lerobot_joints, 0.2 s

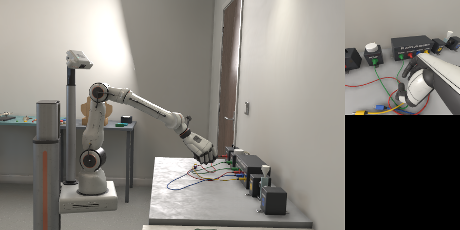R joints 19 -1 115 7 28 21, 648 -126 64, 31 39 -87, 68 -72 -8, 9, tips 24 45 154, 25 89 157, 9 62 105, -14 57 94, -30 56 85. Torso joints 299. Base. Camera 13 -1872 507, 24 96 -11, 97 -24 3
{"j1.pos": 19.3, "j2.pos": -0.5, "j3.pos": 114.7, "j4.pos": 6.6, "j5.pos": 28.4, "j6.pos": 20.8, "grip.pos": 7, "thumb_x.pos": 24.3, "thumb_y.pos": 44.7, "thumb_z.pos": 154.4, "index_x.pos": 25.0, "index_y.pos": 89.1, "index_z.pos": 156.9, "middle_x.pos": 9.3, "middle_y.pos": 61.9, "middle_z.pos": 105.3, "ring_x.pos": -13.8, "ring_y.pos": 56.9, "ring_z.pos": 94.1, "little_x.pos": -29.9, "little_y.pos": 55.7, "little_z.pos": 84.7, "t1.pos": 299.3, "forward.pos": 0.0, "left.pos": 0.0, "turn_left.pos": 0.0}

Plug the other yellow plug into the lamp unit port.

{"j1.pos": 18.6, "j2.pos": -1.7, "j3.pos": 116.7, "j4.pos": 20.8, "j5.pos": 30.2, "j6.pos": 0.8, "grip.pos": 7, "thumb_x.pos": 24.6, "thumb_y.pos": 44.6, "thumb_z.pos": 155.2, "index_x.pos": 25.0, "index_y.pos": 88.9, "index_z.pos": 156.8, "middle_x.pos": 9.2, "middle_y.pos": 62.0, "middle_z.pos": 105.6, "ring_x.pos": -13.8, "ring_y.pos": 57.0, "ring_z.pos": 94.0, "little_x.pos": -29.6, "little_y.pos": 55.7, "little_z.pos": 84.9, "t1.pos": 299.3, "forward.pos": 0.0, "left.pos": 0.0, "turn_left.pos": 0.0}
